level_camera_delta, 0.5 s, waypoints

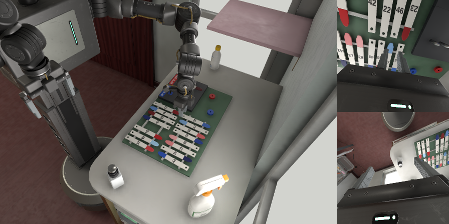R -337 548 488, 0 100 0, 63 0 78, 110. L 85 867 720, 0 100 0, 49 0 87, 24. Base. Camera 952, 2 77 64, 100 -2 0

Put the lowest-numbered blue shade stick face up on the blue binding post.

R500500500500500500500 L466510334500500500500 B500500500
